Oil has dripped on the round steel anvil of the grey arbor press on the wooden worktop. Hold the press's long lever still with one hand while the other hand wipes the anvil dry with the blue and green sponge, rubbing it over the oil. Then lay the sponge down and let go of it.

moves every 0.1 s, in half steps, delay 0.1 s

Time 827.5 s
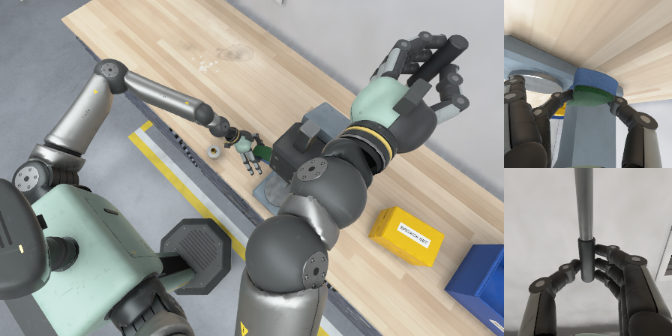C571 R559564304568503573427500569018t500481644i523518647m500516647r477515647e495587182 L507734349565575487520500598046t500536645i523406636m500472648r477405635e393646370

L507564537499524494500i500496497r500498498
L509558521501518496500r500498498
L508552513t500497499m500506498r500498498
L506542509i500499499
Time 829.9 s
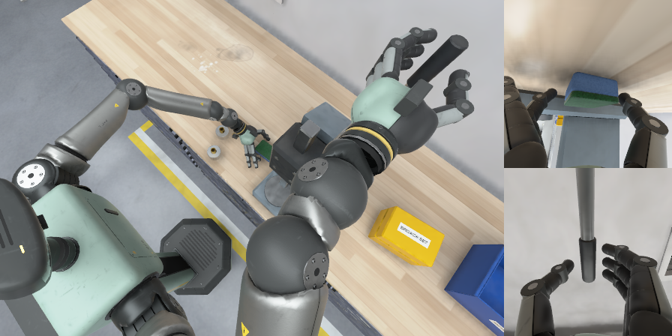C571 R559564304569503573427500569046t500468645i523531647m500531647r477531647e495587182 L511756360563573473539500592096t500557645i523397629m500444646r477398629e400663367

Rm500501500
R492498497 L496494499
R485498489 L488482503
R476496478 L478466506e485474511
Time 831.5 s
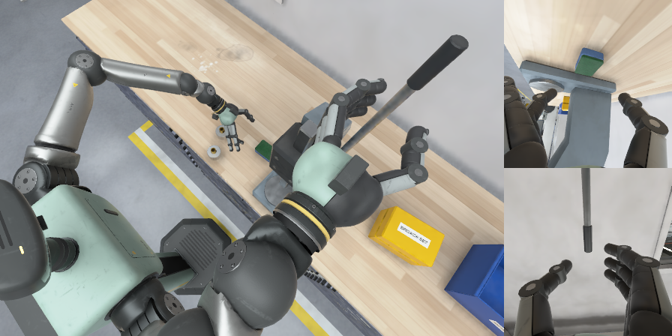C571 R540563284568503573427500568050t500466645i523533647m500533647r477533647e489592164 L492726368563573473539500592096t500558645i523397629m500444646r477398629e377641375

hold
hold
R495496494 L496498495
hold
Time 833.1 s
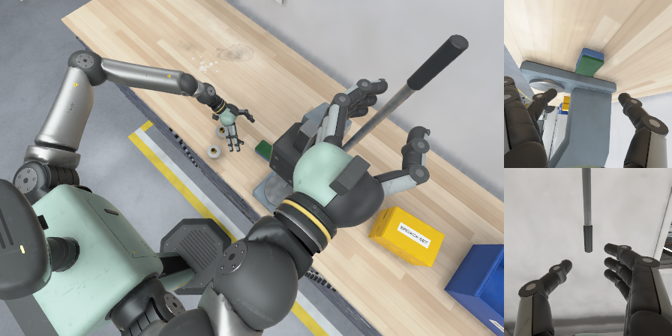C571 R540563283568503573427500569050t500466645i523533647m500533647r477533647e488592164 L492726368563573473539500592096t500558645i523397629m500444646r477398629e377642375

hold
hold
hold
hold
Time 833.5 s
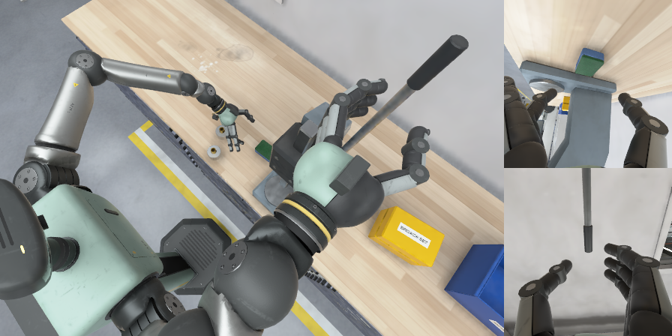C571 R540563284568503573427500569050t500466645i523533647m500533647r477533647e488592164 L492726368563573473539500592096t500558645i523397629m500444646r477398629e377642375

done
